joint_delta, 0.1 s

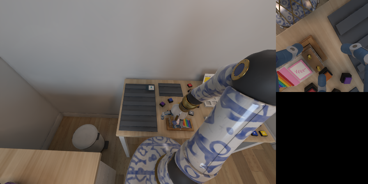R joints 38 17 19 140 18 30 -63, 339 -39 74, 1 26 -97, 89 44 13, 79, tips 0 -48 146, 41 24 147, -41 24 147. Torso joints 545. Base. Camera 16 153 743, 62 1 -78, 2 -100 0

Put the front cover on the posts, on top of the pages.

R499470501491499538510501t500499500i500500499m500500500 B500500500
